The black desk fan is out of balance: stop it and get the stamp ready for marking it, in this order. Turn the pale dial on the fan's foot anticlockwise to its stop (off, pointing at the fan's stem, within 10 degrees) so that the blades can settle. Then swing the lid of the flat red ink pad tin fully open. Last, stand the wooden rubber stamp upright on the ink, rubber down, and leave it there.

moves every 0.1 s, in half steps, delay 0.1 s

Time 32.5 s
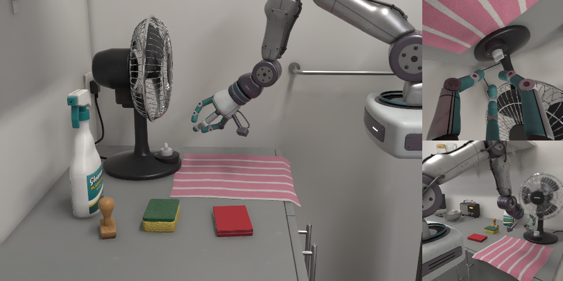C518 R492594577424561523435433463022t500480623i514508623m486508623e553505558

R475518500488510516500t500503499i496498498m504498498
R485510498492506509500t500511496i489494493m511494493
Rt500499503i508504505m492504505
Rt500499501i501501502m499501502
Rt500505498i493496496m507496496
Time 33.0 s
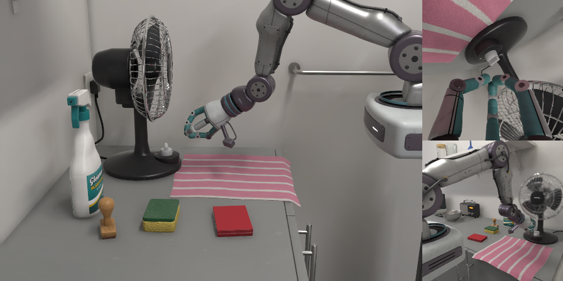C518 R487597576421556523439426471009t500486622i508505621m492505621e550510558

Rt500499501i505503502m495503502
hold
Rt500495503
R502498504
hold
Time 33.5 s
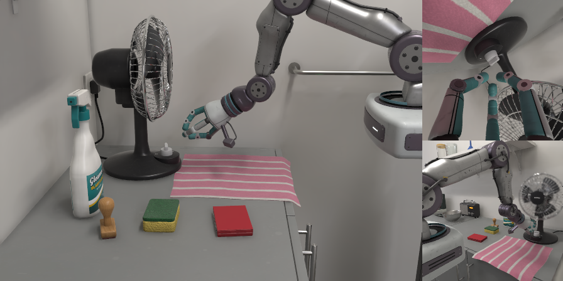C518 R487597577421556523439426470017t500485623i513507623m487507623e550510558

hold
hold
hold
hold
hold
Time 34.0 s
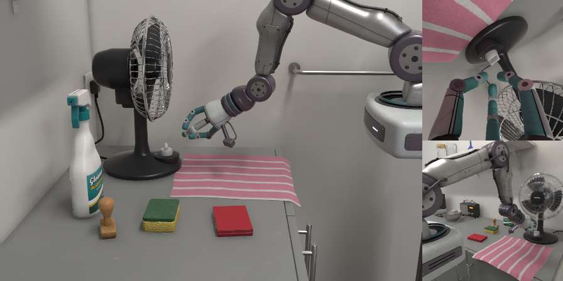C518 R487597577421556524439426470018t500485623i513508623m487508623e550510558

hold
hold
hold
hold
R483506506
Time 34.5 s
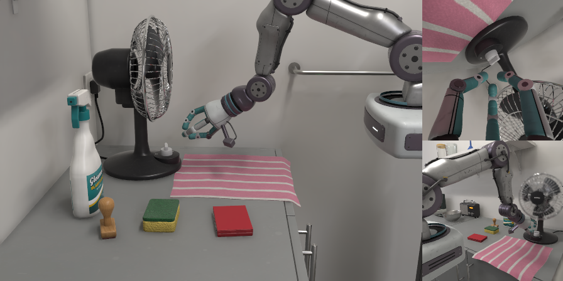C518 R488597577421556524439426470018t500485623i513508623m487508623e550510558

R461512512
R448516514
R449516512
R462522510
R474526508
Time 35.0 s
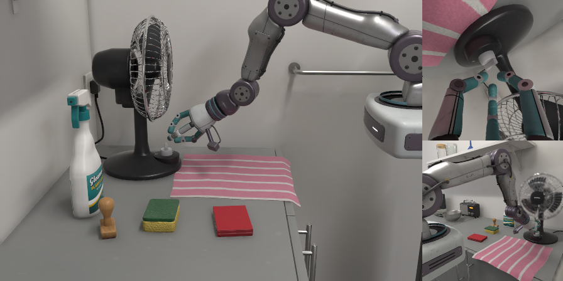C518 R476601580421556523439426470018t500484623i513508623m487508623e547518559

R484518507
R489506507502500501500
R493500505507494499500
R497500501516488496500
R498502499525482493500
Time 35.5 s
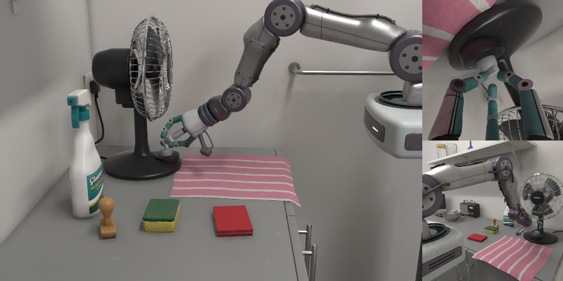C518 R473604581421556523440430461018t500484623i513508623m487508623e546522559

R499502497529478493500
R500502496530478492500
R500502496530478492500
R501502498530478492500
R501502498530478492500
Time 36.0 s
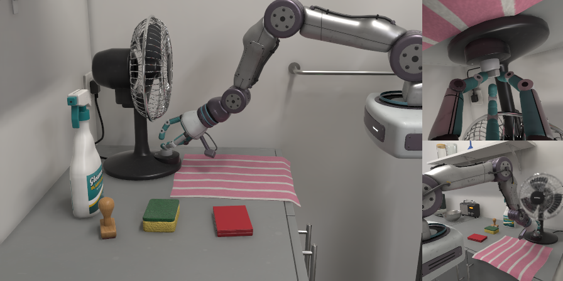C518 R472605580420556523445447436018t500484623i513508623m487508623e545523559

R503502499530478492500t500501500
R503500499531478490500
R503498499531478490500
R503496499530478492500
R504496498532478493500
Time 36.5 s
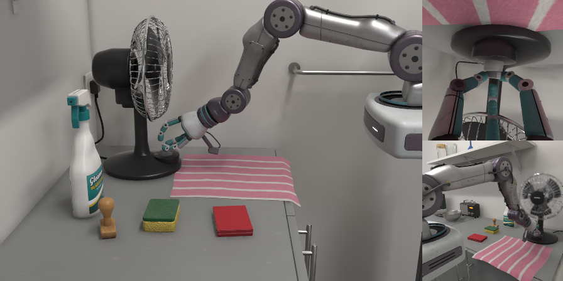C518 R473604579420556523458475413018t500484624i514508623m487508623e545523559

R504496498530478492500t500501499i499499499
R504496500529480493500
R506496501526482494500
R510498503516488496500
R512498507506496497500i499500500
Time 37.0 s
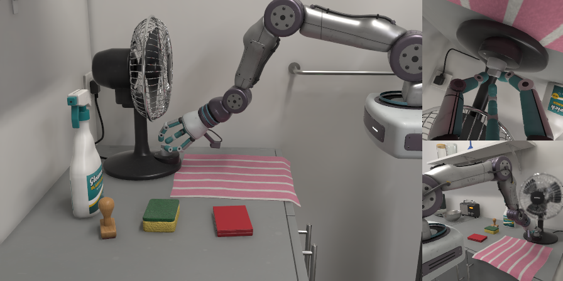C518 R474604579420556523471497404017t500485623i513508623m487508623e545522558

R513498510
R512498511500502500500
R508500509t500499501
R508498507
R513488501
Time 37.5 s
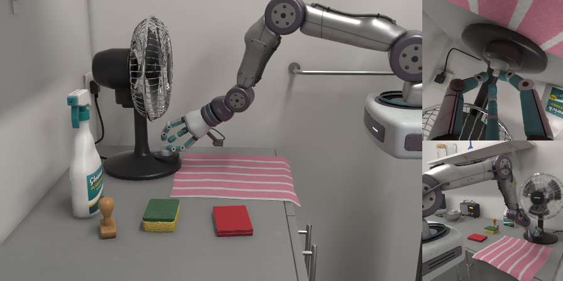C518 R475604579421556523470497405019t500484623i515509624m487508623e546521559

R522476494i497499499
R539472488
R555476485i499499500
R560480484
R555484485
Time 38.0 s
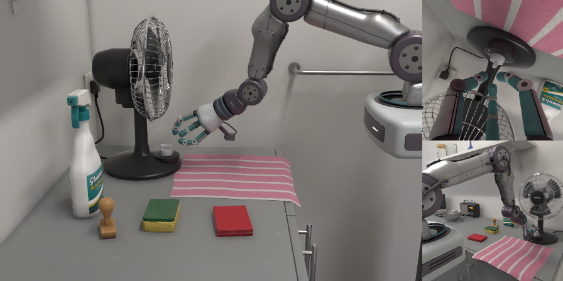C518 R486598576420556523470497405017t500484624i513507623m487508623e549512558

R534490492i501500500
R513496498500500500500
hold
hold
hold
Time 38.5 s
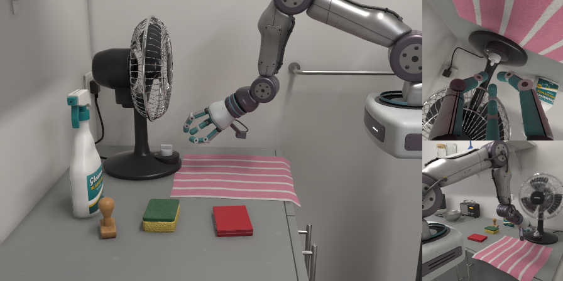C518 R490597575420556523470497405018t500484624i513508623m487508623e550510558

hold
hold
hold
hold
hold
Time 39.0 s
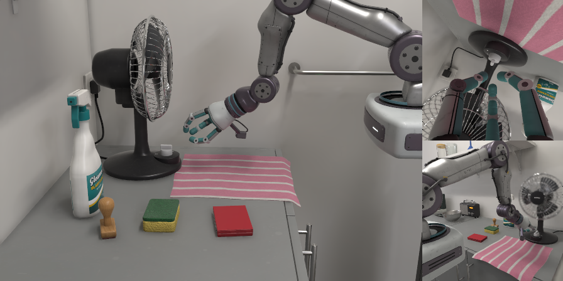C518 R490597575420556523470497405018t500484624i513508623m487508623e550510558

hold
hold
hold
R509500480491500492500t500489500i510506500m490506500
R519502455481502485500t500477500i520512500m480512500
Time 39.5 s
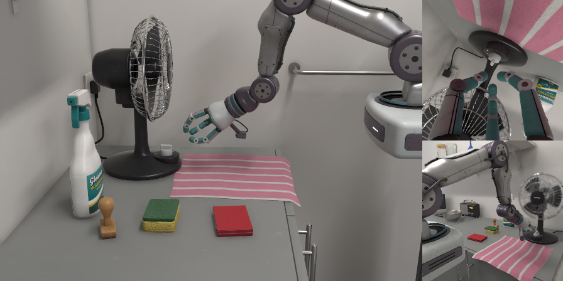C518 R490597574421558522470496405022t500482624i515509623m485509623e550509557

R527502428472502477500t500467500i529517500m471517500
R530502411467504472500t500463499i534519500m467519500
R530504402469504466500t500472499i527516499m473516499
R531504398471506463500t500485499
R532504396473506462500t500493500
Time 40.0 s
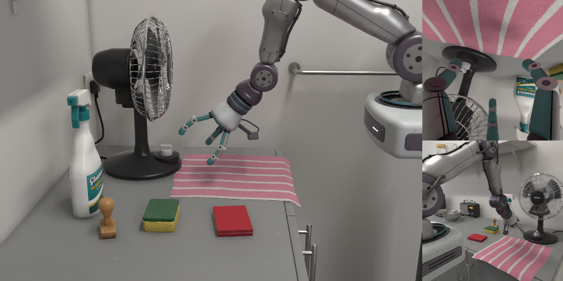C518 R497599551440580506463480409112t500437624i554531624m446531624e553500546

R532504396477508459500t500497500
R530504395482508460500
R533506394486508460500
R533508394490506460500
R532514396495506460500
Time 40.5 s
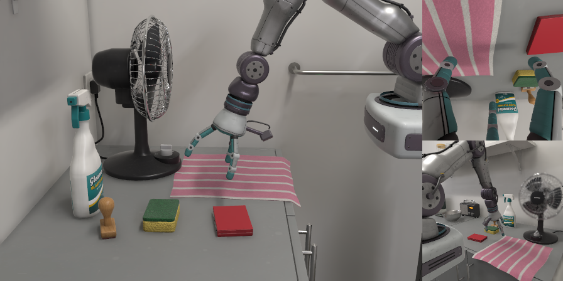C518 R506601525471596496450482416118t500434623i556533623m443533623e554499531

R531524398500500463500
R529536401503494470500
R528546410506488478500
R527550421505486482500
R520544440504486489500
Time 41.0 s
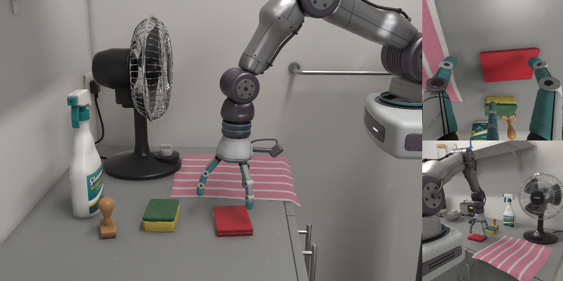C518 R514612499498600499453499412118t500434623i556533623m443533623e551511515

R514532460502488492500
R508516482
hold
hold
hold
